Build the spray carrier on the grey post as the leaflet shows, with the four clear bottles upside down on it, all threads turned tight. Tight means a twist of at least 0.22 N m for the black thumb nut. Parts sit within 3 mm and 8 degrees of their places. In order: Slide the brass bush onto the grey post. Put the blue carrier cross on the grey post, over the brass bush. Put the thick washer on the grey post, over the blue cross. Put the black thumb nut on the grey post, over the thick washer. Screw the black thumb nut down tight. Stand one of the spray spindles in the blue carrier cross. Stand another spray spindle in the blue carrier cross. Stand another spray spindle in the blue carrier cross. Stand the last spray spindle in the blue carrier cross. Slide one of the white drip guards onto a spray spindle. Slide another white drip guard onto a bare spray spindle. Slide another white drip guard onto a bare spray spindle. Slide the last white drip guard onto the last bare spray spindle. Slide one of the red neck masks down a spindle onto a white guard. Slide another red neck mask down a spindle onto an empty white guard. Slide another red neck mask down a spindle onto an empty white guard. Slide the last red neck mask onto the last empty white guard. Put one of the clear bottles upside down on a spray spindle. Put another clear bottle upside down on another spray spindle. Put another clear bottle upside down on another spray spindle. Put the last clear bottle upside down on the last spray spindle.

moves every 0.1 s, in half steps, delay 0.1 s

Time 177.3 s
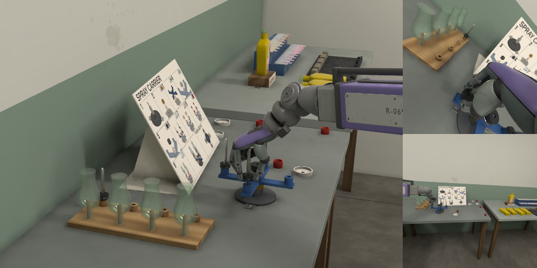C520 R528661615500600500405500531021t514527622i523562623m506563623r492529564l483531557e569606590

R503522500t500503500i500499500m500499500r500500499
R501514498t500499500i500501500m500501500r500499500l501500500
Rr499500500l499500500
Rt500499500i500501500m500501500r500500499l499500500
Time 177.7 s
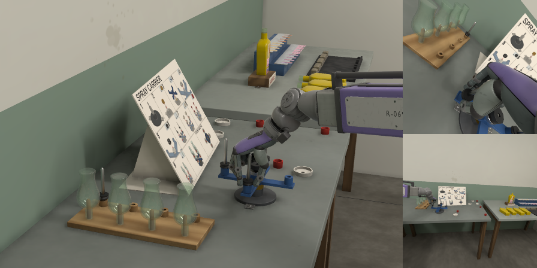C520 R528665616500600500405500531024t514525622i524563623m506564623r493528564l483531556e569609590

Ri500501500m500501500r500501500l500500501
Rt500497500i500503500m500503500l501500500
Rt501494500i500508500m500508500r500500503l501500504
R500496500t501495500i500509500r499501506l500500504
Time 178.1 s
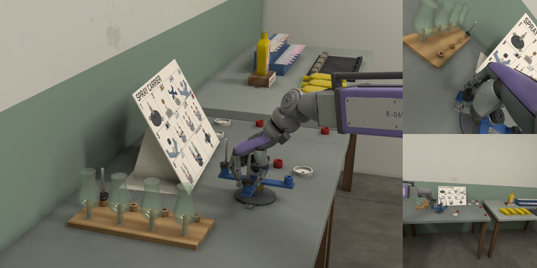C520 R528665615500600500405500531028t514523622i523565623m506567623r493529565l483531557e569609590

R500486500t501498500l500500509
R500470500t500501500l500501509
R501452498t500502500r500501503
R501434498r500501503l500502504
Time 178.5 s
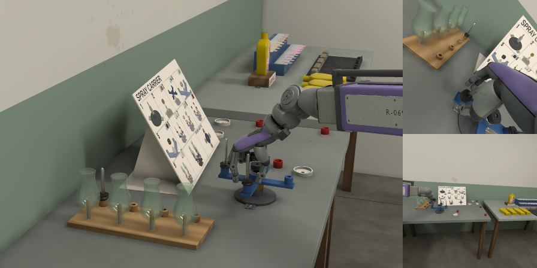C520 R528661616500600500405500531038t515520622i524573623m506573623r492530572l482531565e569607590

R502416501r500501503l500501502
R492406501r499501503l500501502
R470408500499502502500
R441428499500504500500r500500502l500500502
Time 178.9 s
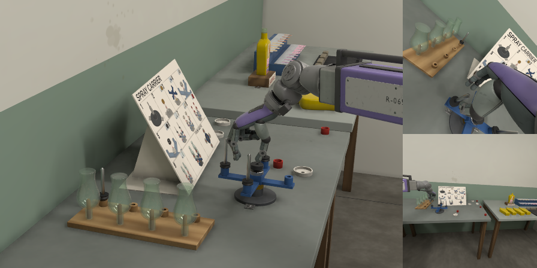C520 R527646616500600500405500531037t515522622i524573623m506573623r491531576l482532568e569595590

R411462499500504500500
R390492498500506500500r500500501
R382510498499506502500r500500501l501500501
R381512497499508502500l501500501
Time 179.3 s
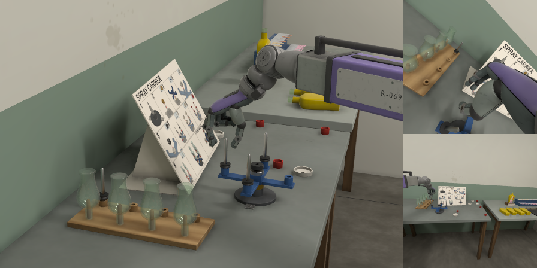C520 R509639615501600500406501534037t515522622i524573623m506573623r491531577l481532569e555588590

R382512498502506501500
R382512498502506501500l500500501
R382512498502506501500
R382512498500508503500
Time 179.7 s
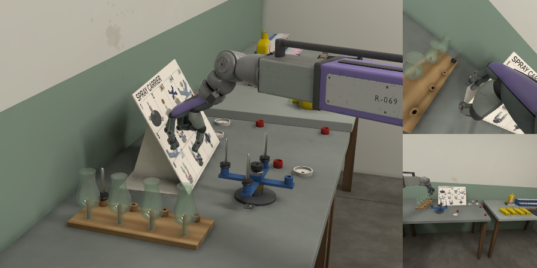C520 R484642614501600500408501538037t515522622i524573623m506573623r492531578l482532570e529590591

R382510498500508503500
R382510498500508503500
R382510498502506501500
R385512498502506501500
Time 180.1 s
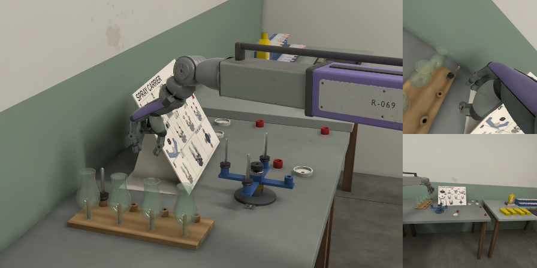C520 R464644614500600500410501543037t515522622i524573623m506573623r492531578l482532570e513592590

R394514499502506501500
R407520499500506503500
R431530499
R458534499
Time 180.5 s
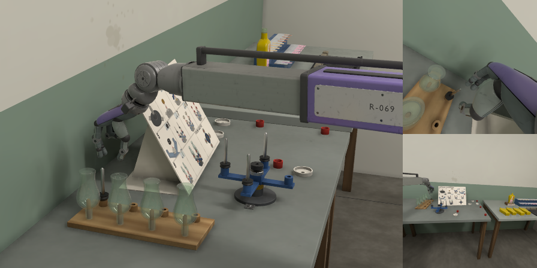C520 R442649613500600500411500546037t515522622i524573623m506573623r492531578l482532570e490596590

R481522499
R496506499500502500500
R503498500
R503496500500500500500
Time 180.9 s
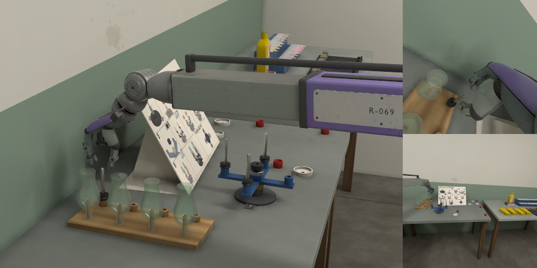C520 R439652613500600500412500547037t515522622i524573623m506573623r492531578l482532570e487599590

hold
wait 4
R504496501
hold
hold
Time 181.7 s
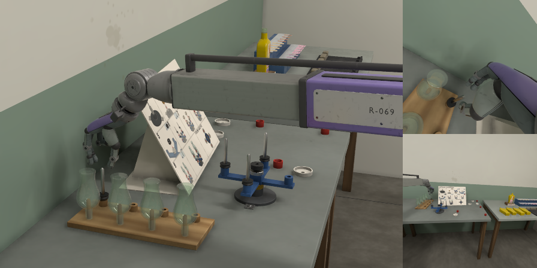C520 R439652613500600500411500546037t515522622i524573623m506573623r492531578l482532570e487599590

hold
R502530501
R500562500
R500584500
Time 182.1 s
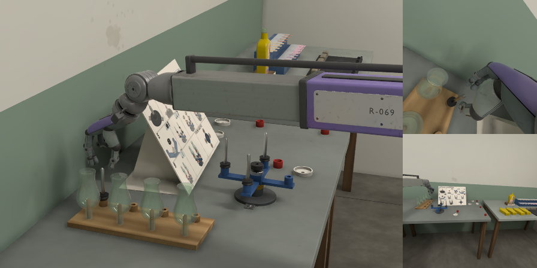C520 R440655613500600500411500546037t515522622i524573623m506573623r492531578l482532570e487600590

R501576498
R503568500
R503556500t500502500i500497500m501498500
R502538501t500506500i500494500m501495500
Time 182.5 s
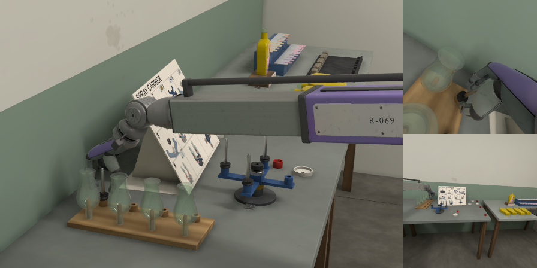C520 R440670613500600500411500546037t515522622i524573623m506573623r492531578l482532570e487613591

R503522500i500494500
R503508500t500505500i500493500m500495500
Rt500505500i500493500m500495500
Rt500505500i500493499m500495500
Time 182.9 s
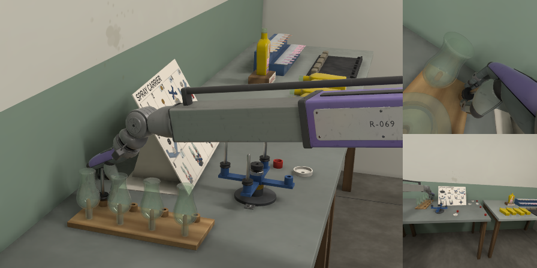C520 R440674613500600500411500546025t515527622i524566623m507568623r492531578l482532570e487619591

Rt500500499i500499500m500495500
Rt501505498i500497499m500498499r500500499
Rt501512496i499495499m499497498r500499497l501500498
Rt502516495i499492498m499495497r500499496l502499496
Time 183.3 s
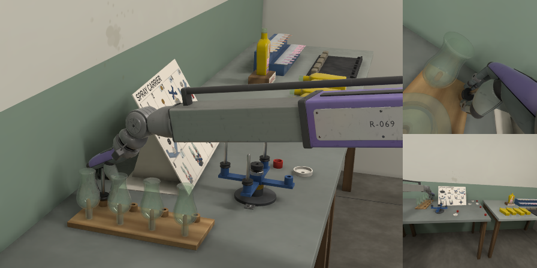C520 R440674613500600500411500546022t515527622i524564623m507565623r492531578l482532570e487619591

Rt501513497i499494499m499495498r500499496
Ri499493499m500495498r500499496l502499496
Rr500499496l502499496
Ri499492498r500499496
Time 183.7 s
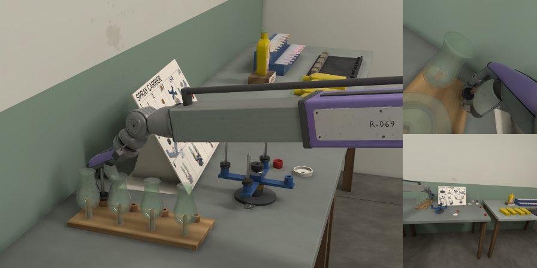C520 R440674613500600500411500546021t515529622i524564623m506565623r492530574l483531565e487619591

Rt502512496r500499496l501499496
Rt502513496m500494498r500499496
R500492500r500499496l500500497
R500480500r500499496
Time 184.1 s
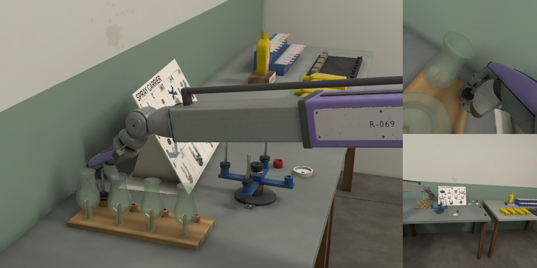C520 R440674613500600500411500546021t515529622i525564623m506565623r492529570l484530560e487618591

R503464500t502514496r500499496l500501498
R506446499r500500496
R516430502t502514495i498492498l500501498
R535416503t502516495i498491498m500493498r500500497
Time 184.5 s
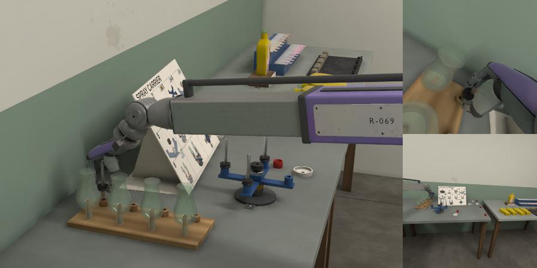C520 R440667613500600500411500546021t515529622i525564623m506565623r492528566l483530558e487614590

R561416508500498500500r500500497
R586426508500496500500
R605442512500494500500
R615454512
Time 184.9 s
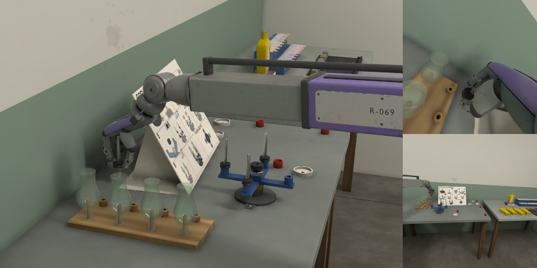C520 R452652615500600500411500545021t515529622i524564623m507565623r492528564l483531557e497601591

R619466513498496499500
R619474513498494499500
R621480514500494500500
R621484514500494500500
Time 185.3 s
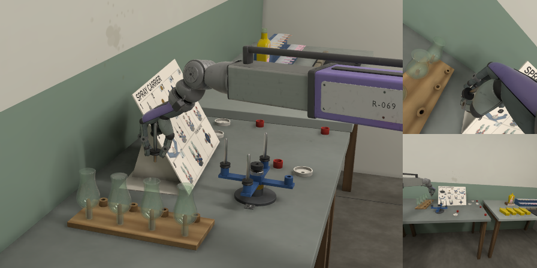C520 R474646618500600500409500542021t515529622i524564623m507565623r492528564l483531557e518595593

R622484513
R622484513498496499500
R624486514500494497500
R621486514
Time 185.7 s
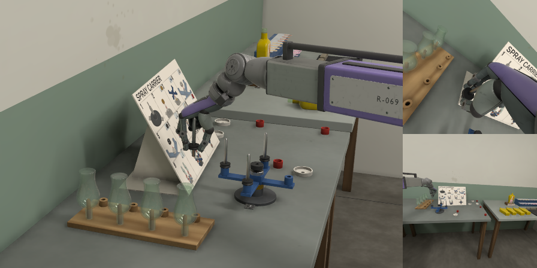C520 R501643621499600500408499538021t515529622i524564623m507565623r492528564l483531557e545592595

R621486514501494498500
R621486514500494500500
R621490514
R624494514498496499500
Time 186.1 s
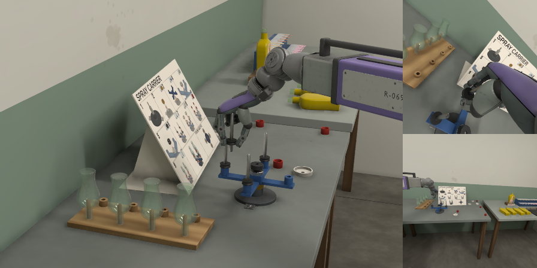C520 R524641624499600500406499535021t515529622i524564623m507565623r492528564l483531557e565590597

R621504514500494497500
R621514514500494497500
R608530512
R588546508500496500500
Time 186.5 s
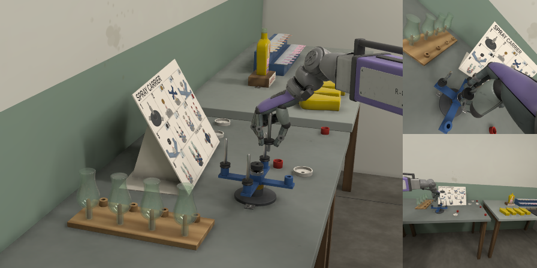C520 R544642627499600500405499532021t515529622i524564623m507565623r492528564l483531557e580590598

R562556506
R538556506
R518544503
R507524500
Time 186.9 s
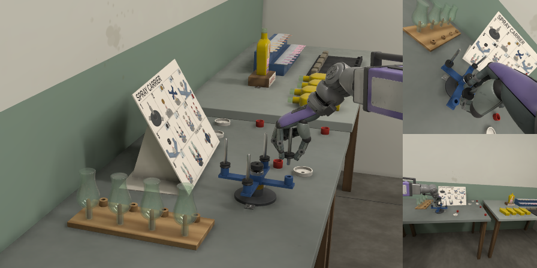C520 R555654628499600500405499531021t515529622i524564623m507565623r492528564l483531557e592600600

R501506498
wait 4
R498500499
hold
R498500499
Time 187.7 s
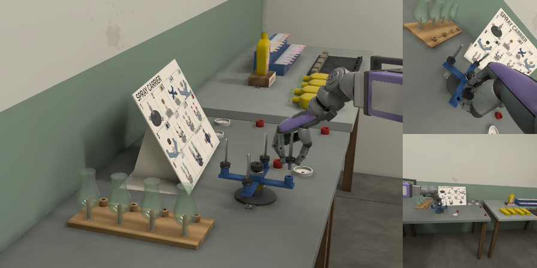C520 R555655628500600500405500531021t515529622i524564623m507565623r492528564l483531557e592601600

hold
hold
R501514498
R502528497
R501528498
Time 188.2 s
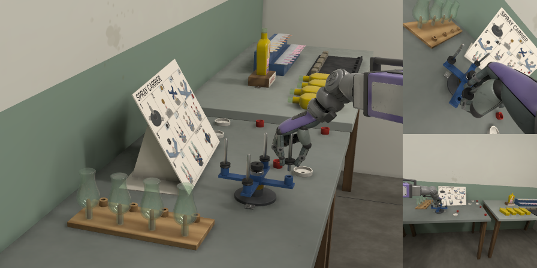C520 R555658628500600500405500531021t515529622i524564623m507565623r492528564l483531557e591603600

R500516500501500498500
R500510500
R501508498
hold
